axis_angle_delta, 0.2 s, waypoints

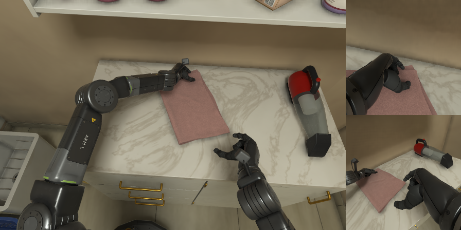R 548 83 1027, 4 74 -67, 100 -6 0, 47, tips 15 4 124, 15 89 125, 6 43 74, -10 40 66, -21 39 60. L 762 451 880, 66 -33 -67, -40 -92 6, 25, tips 15 -19 124, 15 -75 125, 6 -43 74, -10 -40 66, -21 -39 59. Camera 239 12 1631, 35 37 -86, 75 -66 2

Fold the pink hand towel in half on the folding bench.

right position: 0.0 0.0 0.1; rotation: 0.75 -0.63 0.21 0.1; gripper: 4.8; thumb: 0.0 0.0 0.0; index: 0.0 0.0 0.0; middle: 0.0 0.0 0.0; ring: 0.0 0.0 -0.1; little: 0.0 0.0 0.0
left position: -0.1 0.0 -0.2; rotation: 0.12 -0.08 0.99 0.5; gripper: 2.5; thumb: 0.0 0.0 0.0; index: 0.0 0.0 -0.1; middle: 0.0 0.0 0.0; ring: 0.0 0.0 0.0; little: 0.1 0.0 0.0
